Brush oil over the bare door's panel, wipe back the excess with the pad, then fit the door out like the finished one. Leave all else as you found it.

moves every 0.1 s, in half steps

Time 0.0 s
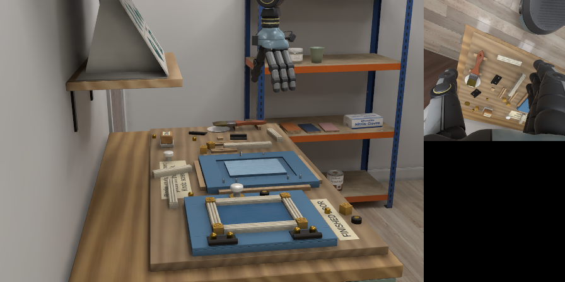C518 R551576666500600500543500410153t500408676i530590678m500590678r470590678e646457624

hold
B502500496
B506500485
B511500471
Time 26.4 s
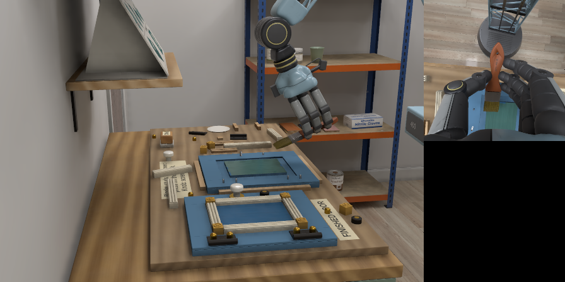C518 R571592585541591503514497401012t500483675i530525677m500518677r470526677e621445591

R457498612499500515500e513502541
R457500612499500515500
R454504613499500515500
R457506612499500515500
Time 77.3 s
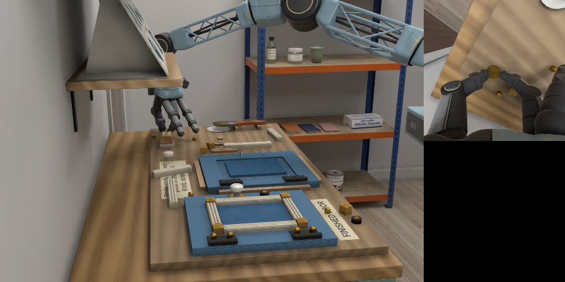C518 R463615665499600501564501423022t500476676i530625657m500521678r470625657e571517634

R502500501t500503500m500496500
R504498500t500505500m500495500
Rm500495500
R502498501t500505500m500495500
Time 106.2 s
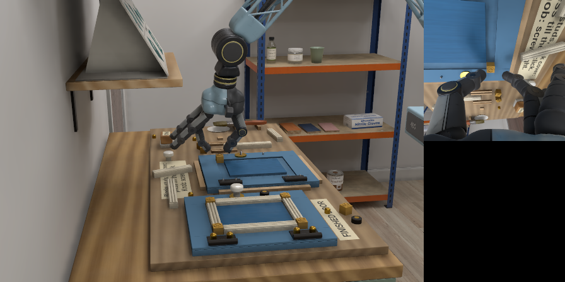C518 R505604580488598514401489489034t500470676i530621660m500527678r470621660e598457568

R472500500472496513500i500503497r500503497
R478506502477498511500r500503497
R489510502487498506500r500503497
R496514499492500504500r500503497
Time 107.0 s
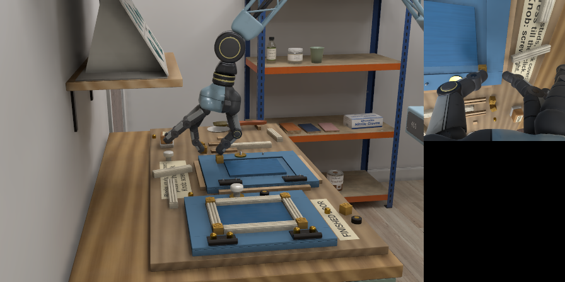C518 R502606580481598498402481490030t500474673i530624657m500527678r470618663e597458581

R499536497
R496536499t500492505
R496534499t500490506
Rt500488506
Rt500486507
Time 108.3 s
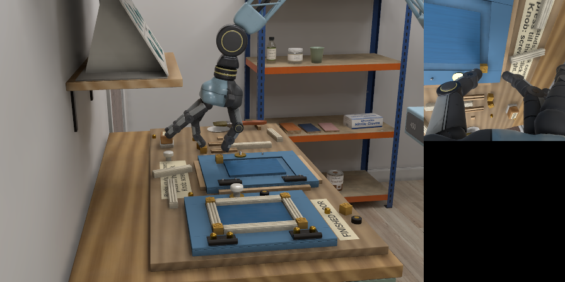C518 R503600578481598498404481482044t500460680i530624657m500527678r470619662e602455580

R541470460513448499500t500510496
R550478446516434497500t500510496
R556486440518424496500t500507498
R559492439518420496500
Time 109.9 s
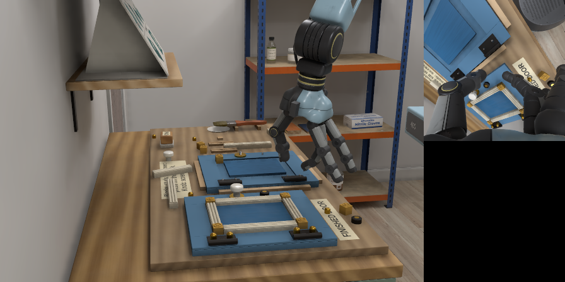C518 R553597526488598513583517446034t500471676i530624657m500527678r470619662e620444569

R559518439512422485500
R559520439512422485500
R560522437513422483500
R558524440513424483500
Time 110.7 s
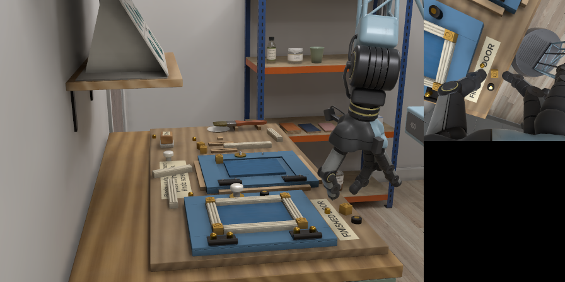C518 R575607503491598520589498546034t500471676i530624657m500527678r470619662e607452560

R507508494501492498500
hold
hold
hold
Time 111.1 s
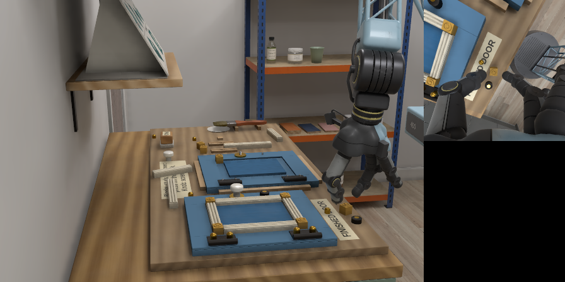C518 R576608502492598520587497549034t500471676i530624657m500527678r470619662e606453560

R500504500
R500510500
R500518500
R500522500
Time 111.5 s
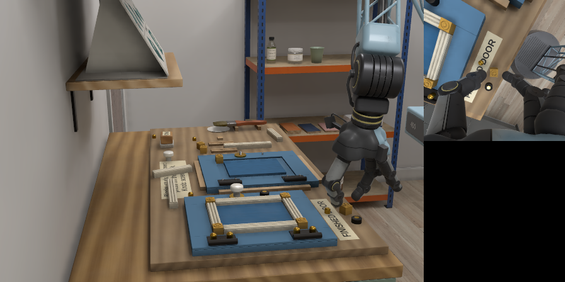C518 R576611502492598520587497549034t500471676i530624657m500527678r470619662e604454559

R500522500
R500518500
R500512500
R500506500
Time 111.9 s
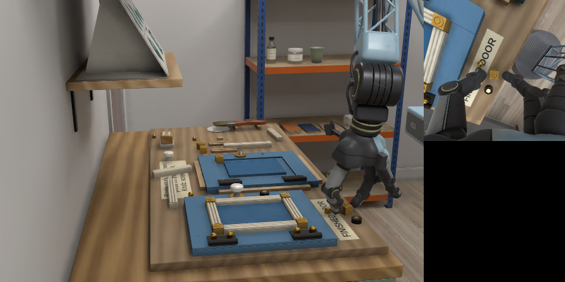C518 R576614502492598520587497549034t500471676i530624657m500527678r470619662e602456557

hold
hold
R499502502t500503500m500497500
Rt500506500m500494500
hold
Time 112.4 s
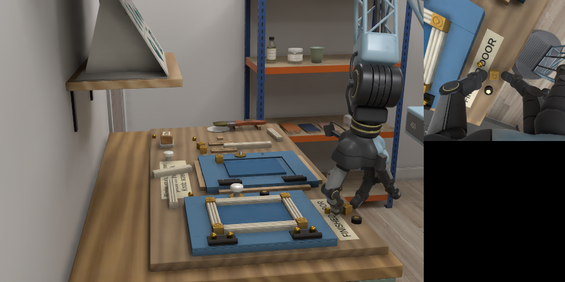C518 R575614502492598520587497549027t500474676i530624657m500524678r470619662e601456557

R500500500t500506500m500494500
Rt500506500m500494500
Rt500506500m500494500
Rt500506500m500494500
Rt500503499i500500501m500494498r500505495
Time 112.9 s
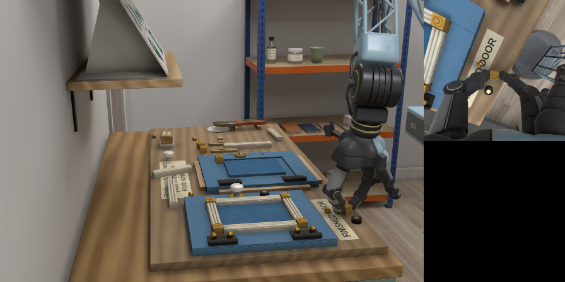C518 R575614502492598520587497549017t500479677i530624657m500519679r470619662e601456557

Rt500506497i500495505m500489495r500502498
Rt500509496i500493506m500485493r500498502
R500498500i500491508m500486494r500495504
R499492502t500510496i500491507m500485494r500494504
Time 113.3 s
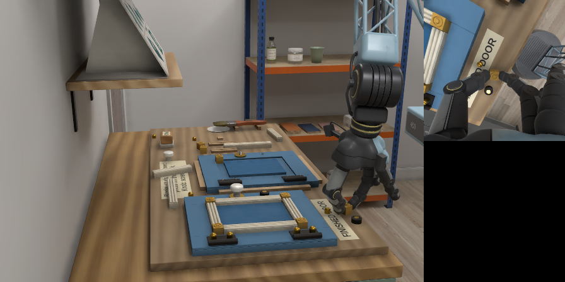C518 R575614502492598520587497549015t500480676i530617664m500518678r470616665e601456557

R497480509500502500500i500493505r500494504
R491470520500506500500i500494504r500494504
R483458541500510500500i500495503r500493505
R473452561501514498500i500495503r500493504
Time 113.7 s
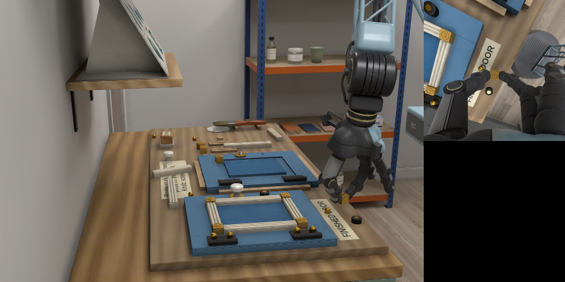C518 R573608507492598521589497545015t500480676i530609670m500518678r470608670e606452562

R465454579501518498500i500495503r500497502
R458462591500520500500i500494503
R455476599500522500500r500499501
R454490600500524500500i500496502r500499500
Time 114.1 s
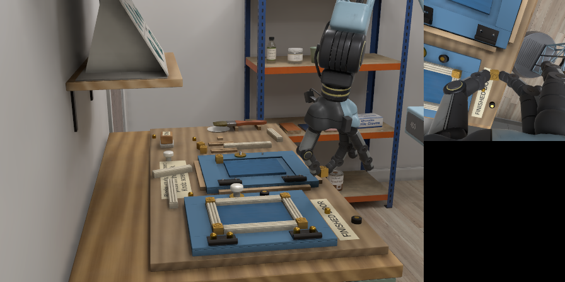C518 R565600526496598521595497532015t500480676i530602673m500518678r470605672e615447573

R453506600502524501500i500495502r500501499
R457518595502522501500
R465528579500518500500i500496502r500498501
R473530562502514501500i500497501
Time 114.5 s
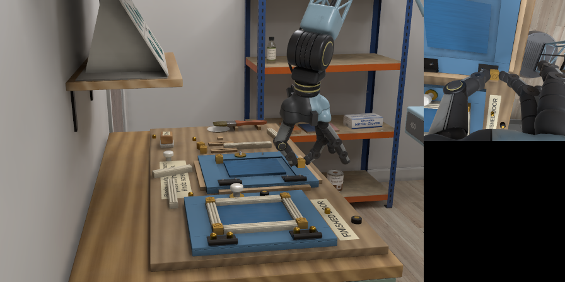C518 R556603546500598521599497516015t500480676i530597675m500518678r470605672e613448581

R484526539502510501500
R493520519r500497501
R497510508
R499504502r500498501
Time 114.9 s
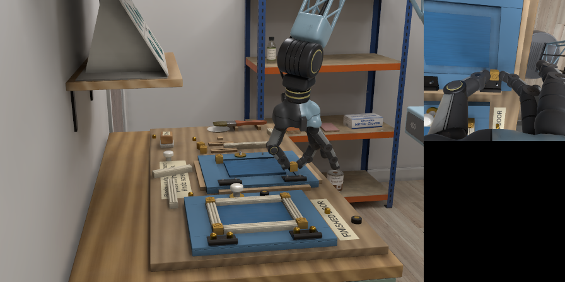C518 R554608552501598522599497511015t500480676i530595676m500518678r470600674e610450583

Rr500496502
hold
R501500498500502500500
hold
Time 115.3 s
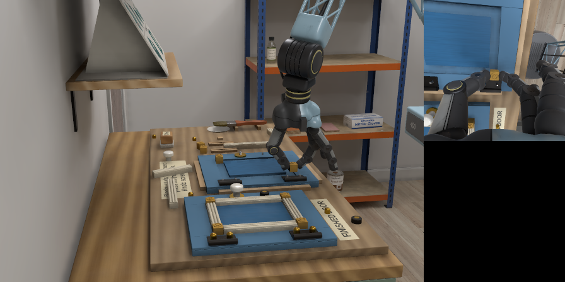C518 R554608552501598522599497511015t500480676i530595676m500518678r470597676e610450583

R500500500
R499500502
R499504508
R500508513
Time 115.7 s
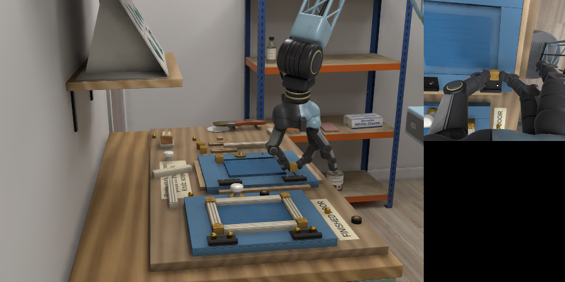C518 R554608552501598522599497511015t500480676i530595676m500518678r470596676e609450583

R501508509
R501508503
R498506499
R496504500
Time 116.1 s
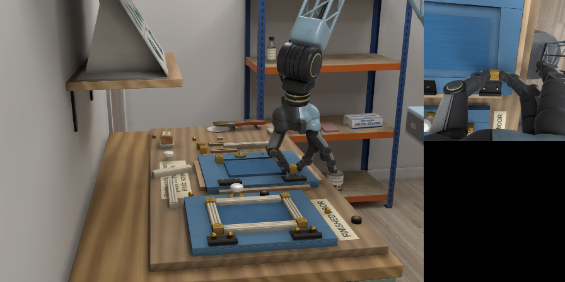C518 R554610553501598522599497510015t500480676i530595676m500518678r470596676e608451583

R496500500
R496500500
R496502499
R498504499
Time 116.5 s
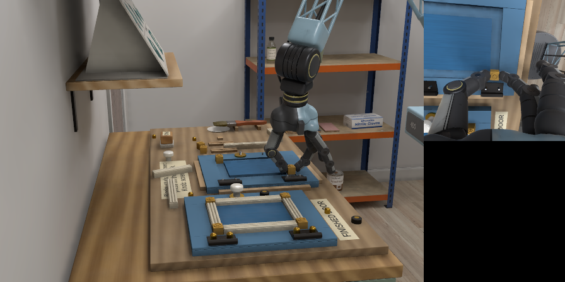C518 R553610553501598522599497511015t500480676i530595676m500518678r470596676e607452583

R500504500
R503504499
R503502497
R505502493
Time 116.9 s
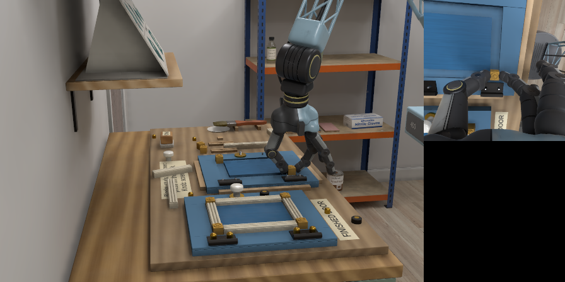C518 R553611553501598522599497511015t500480676i530595676m500518678r470596676e607452583

R503502491
R501502492
hold
hold
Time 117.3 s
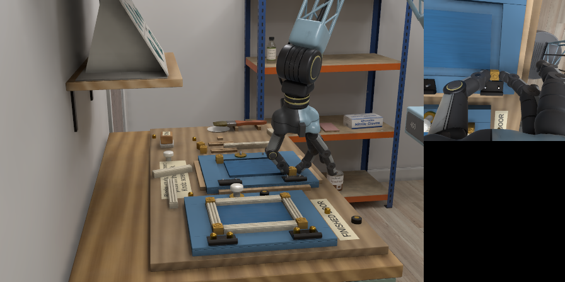C518 R553611552501598522599497510015t500480676i530595676m500518678r470596676e607452582

hold
hold
Rt500507498m500489496r500499500
R500498500t500502499m500496499
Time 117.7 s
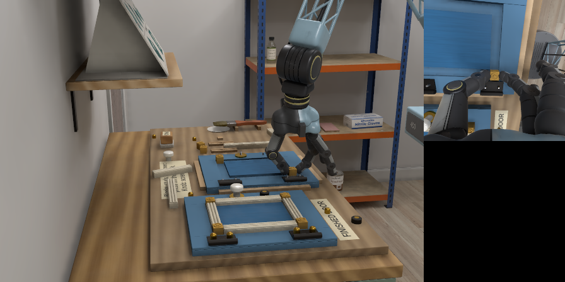C518 R553611552501598522599497511015t500480676i530595676m500518678r470596676e607452582

Rt500499500m500501500r500501500
Rr500501500
Rt500499500
R500498500m500501500
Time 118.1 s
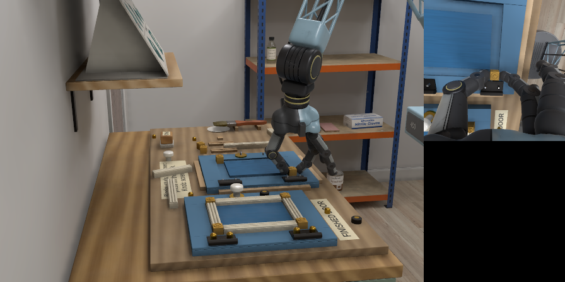C518 R553611552501598522599497511018t500479676i530595676m500520679r470597676e607452582

R500492500t500497500m500503500
R500486500t500493499i500510495m500507499r500509495
R502476501t500492500i500517491m500507500r500516491
R504470501498500499500i500517491m500505500r500516490
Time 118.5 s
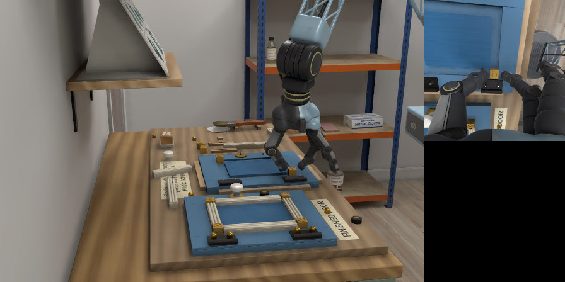C518 R553608552501598522599497511029t500474676i530603672m500526678r470604672e609450583

R509474503492500493500i500516489r500515490
R515484506485502484500i500514490r500512491
R521494508480502480500i500511491r500510492
R523500508476502478500r500506495
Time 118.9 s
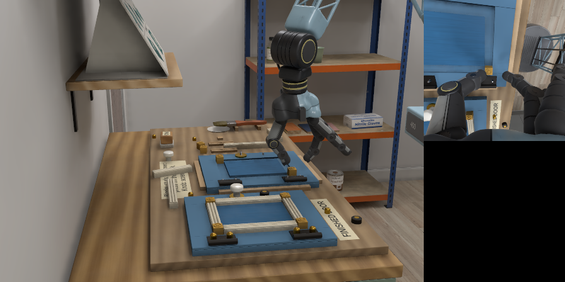C518 R557604552510599512599489510034t500470676i530623659m500528678r470621660e612450590

R519506505481504482500i500502498
R511512504488502487500i500505496r500503497
R504516500494500493500
R500518500i500503497
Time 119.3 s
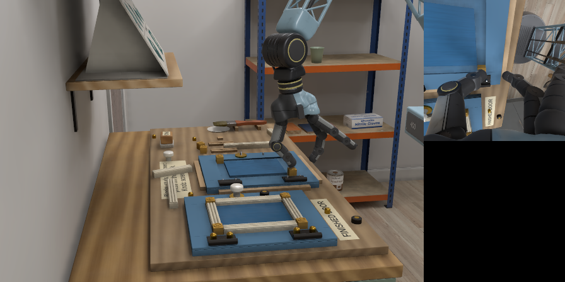C518 R559605553519598502598481511033t500471675i530624657m500528678r470624658e610453597

R498526499
R498532499
R503532499t500494503
R506530500t500491505
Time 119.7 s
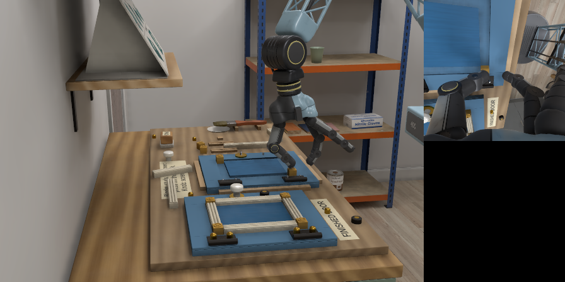C518 R558607553517599502598483510027t500478672i530625657m500528678r470625657e609453597

R508530501t500488506
Rt500486506
Rt500484507
Rt500482508
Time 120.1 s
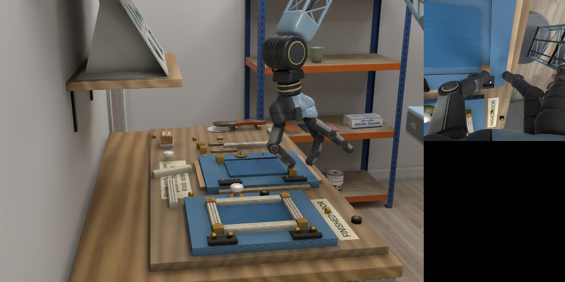C518 R557607553516599502598484511026t500478672i530625657m500528678r470625657e609453597

Rt500480508
R510522502t500479508
R508516501t500477508
R506502500t500477507
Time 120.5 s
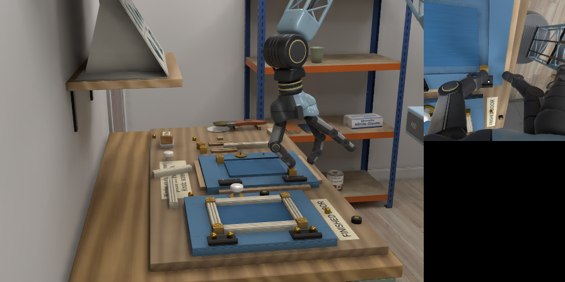C518 R559606553517599502598483511031t500474675i530625657m500528678r470625657e610453597

R502486501501502492500t500477506
R491470507501510496500
R483460517504520500500t500494501
R471458532508538503500t500510497
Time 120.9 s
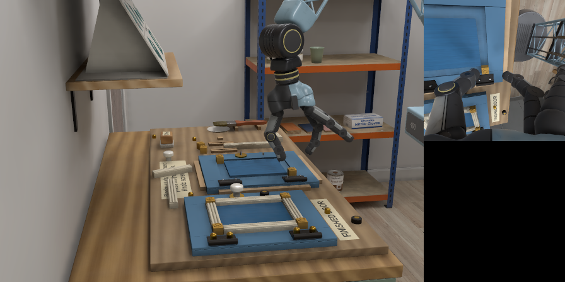C518 R556599555518598502598482499049t500455680i530625657m500528678r470625657e614450597

R458468544511554506500t500514496
R445480556512566507500t500513497
R440488563514576507500t500507498
R435494566514580509500
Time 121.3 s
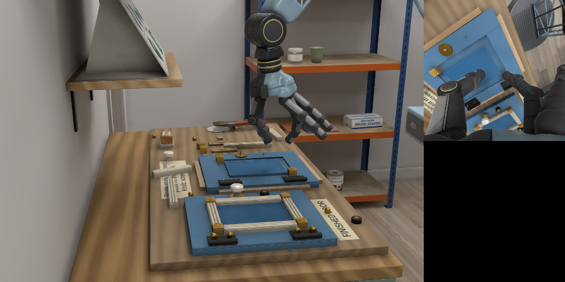C518 R544595568514599503585489448036t500469677i530625657m500528678r470625657e616449595

R435496566513582511500
R437498566513582511500
R437502566513582511500
R437506566510580512500
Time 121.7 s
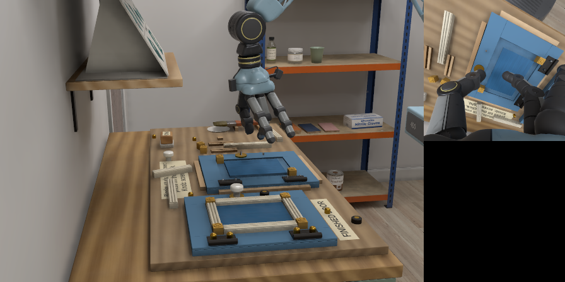C518 R530594583509600505538501407035t500469676i530625657m500528678r470625657e612451594

R437508566510580512500
R437510566508582512500
R436512564508582514500
R438516564505580515500
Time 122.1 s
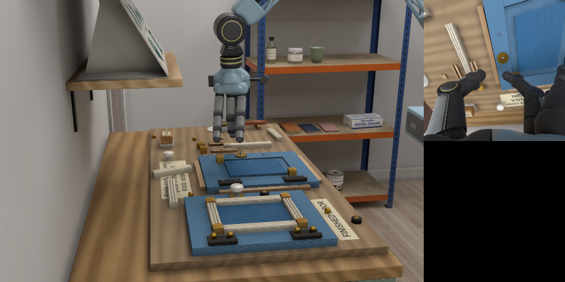C518 R516597597503600507476507403035t500469676i530625657m500528678r470625657e605455593

R437518566505580515500
R437522566503580514500
R436526564503580516500
R440528563501576515500
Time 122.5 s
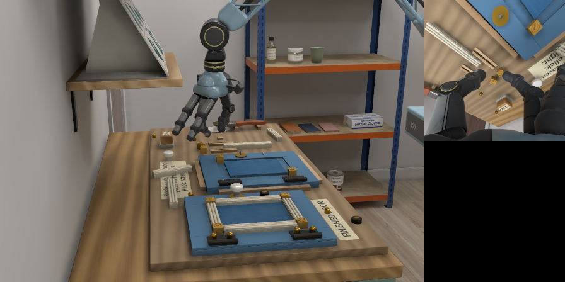C518 R502601612497600508424504435035t500469676i530625657m500528678r470625657e596461593

R445530556501570513500
R456530544500556511500
R470524529501540509500
R483516517502520507500
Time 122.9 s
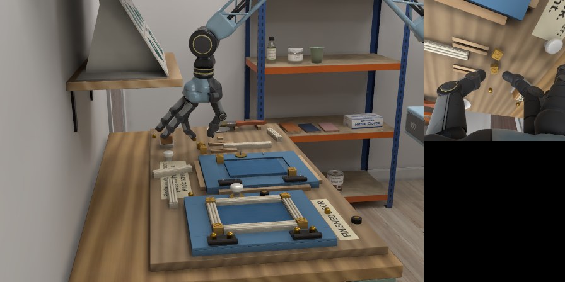C518 R494607621494599510405498468035t500469676i530625657m500528678r470625657e588468592

R493508506501508503500
hold
hold
hold
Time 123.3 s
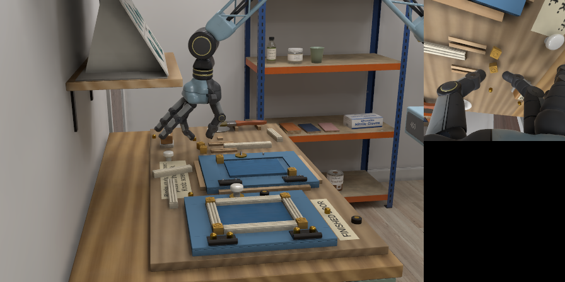C518 R493608621494599511405497470035t500469676i530625657m500528678r470625657e587469592

R500506500
R500512500
R499518502500502500500
R499520502
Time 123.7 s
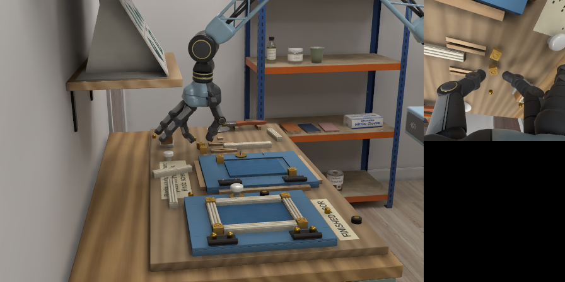C518 R493610621494599511404497471035t500469676i530625657m500528678r470625657e586470592

R498522499
R500518500
R500512500
R500506500
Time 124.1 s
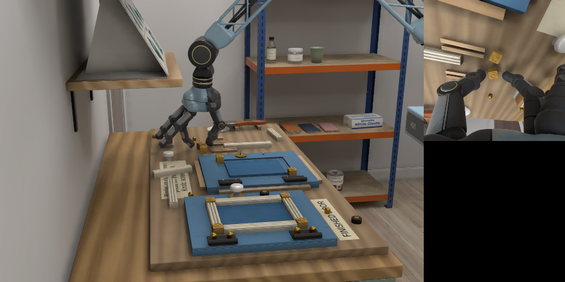C518 R493614621494599511404497471035t500469676i530625657m500528678r470625657e584472592

hold
hold
hold
R503502499t500504500m500496500
Rt500506500m500494500
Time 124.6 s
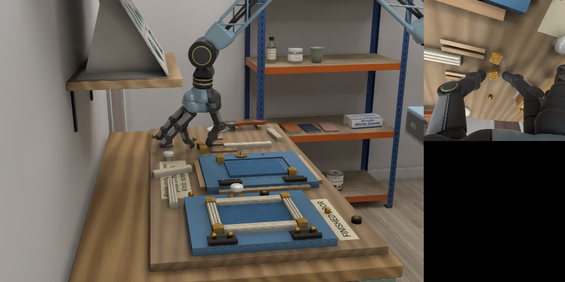C518 R493614621494599511404497471032t500471676i530625657m500526678r470625657e584472592

hold
Rt500506500m500494500
Rt500506500m500494500
Rt500506500m500494500
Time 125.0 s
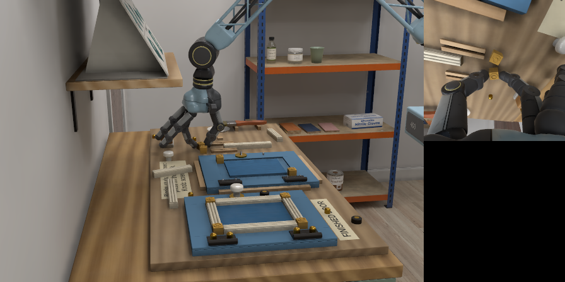C518 R493614621494599511404497471019t500477676i530625657m500519679r470625657e584472592

Rt500506500m500494500
Rt500503499i500499501m500495498r500499501
Rt500505498i500495505m500490496r500495505
Rt500508496i500493506m500486493r500493506
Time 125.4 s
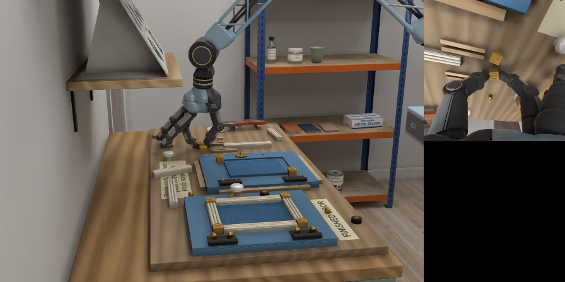C518 R493614621494599511404497471016t500479676i530623659m500518678r470623659e584472592

Ri500493506m500486494r500493506
Rt500510496i500492506m500485494r500492506
R500498500i500492506m500486495r500492506
R500492500i500492506r500492506
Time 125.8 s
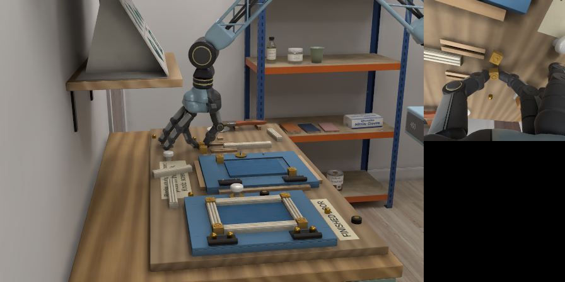C518 R493614621494599511404497471015t500479676i530613666m500517678r470613666e584472592

R500480496i500492505r500492505
R502470490i500492505r500492505
R508460473500504500500
R513452454500506500500i500493504r500493504
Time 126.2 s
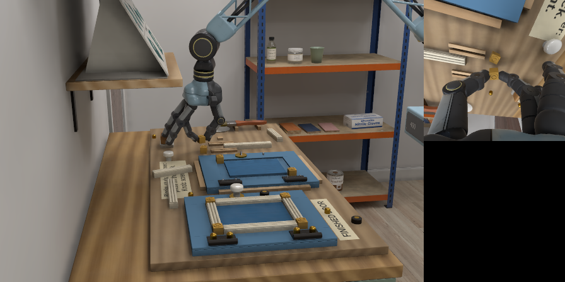C518 R494607617494599511404497472015t500479676i530605672m500517678r470605672e587468590

R517448430500508500500
R522454412500512500500
R525464398501514498500i500497501r500497502
R525472392501514498500
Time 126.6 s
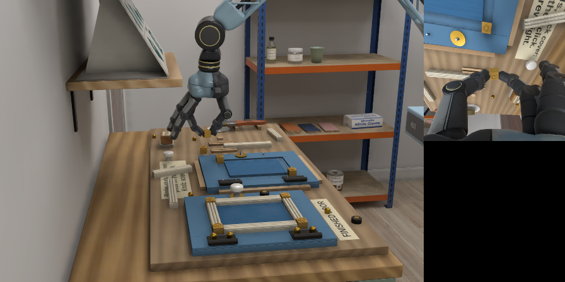C518 R499598597495599511402497481015t500479676i530599675m500517678r470600675e594461579

R526484390500514500500i500497501
R528494389500514500500i500496501r500500499
R527502386501514498500
R527512386499514497500
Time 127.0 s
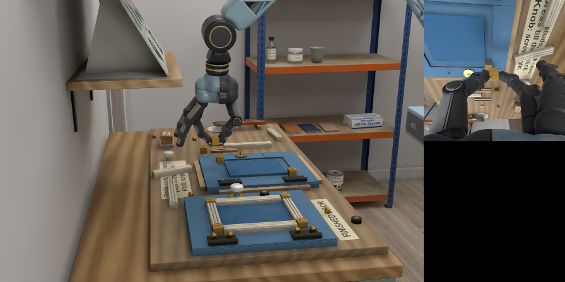C518 R505597573496599512400497492015t500479676i530595676m500517678r470599675e598457566

R525524392498514499500r500496501
R526532401500512500500
R521536414500510500500
R517536432498508499500
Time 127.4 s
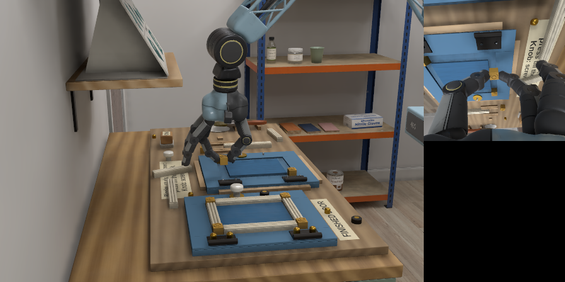C518 R509604552497599513400497501015t500479676i530594676m500517678r470595676e598458555

R511530457498506499500
R506520477
R503512491
hold
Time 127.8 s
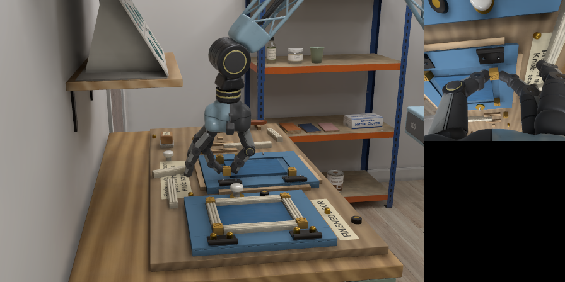C518 R511608547497599512400497503015t500479676i530594676m500517678r470595676e596460551

hold
hold
R495502507500502500500
R494506511
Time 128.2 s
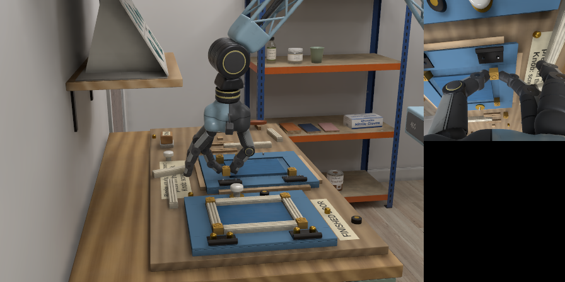C518 R510608548497599512400497504015t500479676i530594676m500517678r470595676e596461552

R495510509
R499508504
R502506501
hold
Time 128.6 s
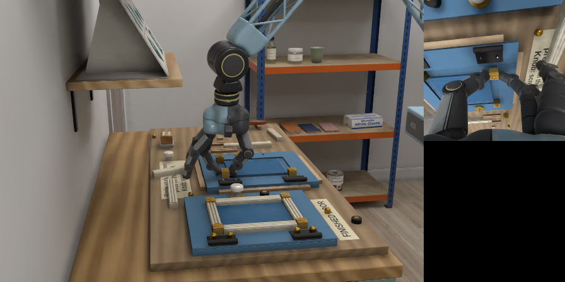C518 R510610549497599512400497504015t500479676i530594676m500517678r470595676e595462552

R504500501
R506500500
R506502500
R502504501
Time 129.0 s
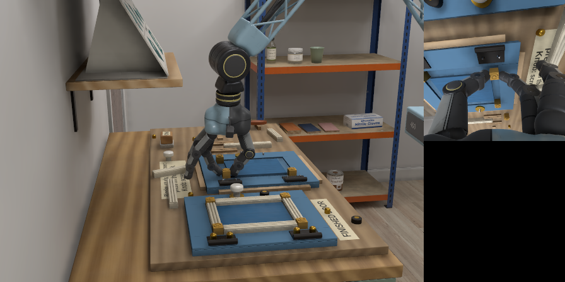C518 R511610549497599512400497504015t500480676i530594676m500518678r470595676e595461552

R500504500
R498504499
R500504496
R499504491
